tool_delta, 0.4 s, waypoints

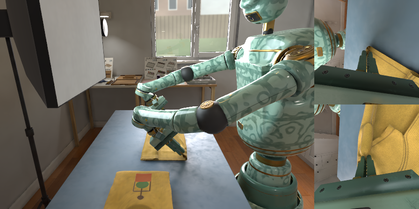R 51 410 1039, 62 78 -1, -70 55 -45, 4. L 84 423 716, 70 71 -1, -71 70 2, 4. Base. Camera 461, -1 30 95, 100 2 0

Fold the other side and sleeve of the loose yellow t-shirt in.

R498507496498499498496 L500505498501500500502 B500500500
